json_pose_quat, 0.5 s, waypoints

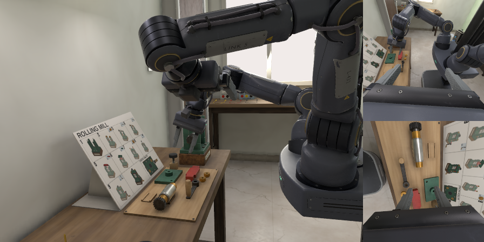R 518 25 165, 32 0 -95, 95 0 32, 52. L 358 350 389, -15 -87 -47, -99 16 2, 110. Base. Camera 232 996 459, 28 -94 -19, -96 -27 -5
{"right": {"position": [0.518, 0.025, 0.165], "rotation": [0.115, 0.699, 0.697, 0.115], "gripper": 0.052}, "left": {"position": [0.358, 0.350, 0.389], "rotation": [0.399, 0.559, -0.650, 0.326], "gripper": 0.110}, "base": [0.000, 0.000, 0.000]}

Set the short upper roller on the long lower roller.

{"right": {"position": [0.529, 0.139, 0.086], "rotation": [0.120, 0.699, 0.695, 0.121]}}
